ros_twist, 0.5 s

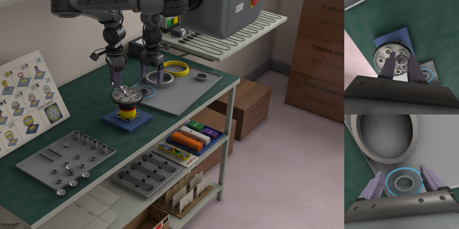R 410 -167 66, -1 0 -100, -100 2 1, 84. L 374 128 178, 1 0 -100, 85 -53 0, 30. Base. Camera -791 1467 1125, 47 -71 -53, -82 -57 4

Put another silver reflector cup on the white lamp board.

right_twist: {linear: {x: 0.000, y: 0.000, z: 0.000}, angular: {x: 0.00, y: 0.00, z: 0.00}}
right_gripper: {position: 0.084}
left_twist: {linear: {x: -0.005, y: -0.016, z: -0.009}, angular: {x: 0.00, y: 0.00, z: -0.02}}
left_gripper: {position: 0.027}
cmd_vel: {linear: {x: 0.000, y: 0.000}, angular: {z: 0.000}}
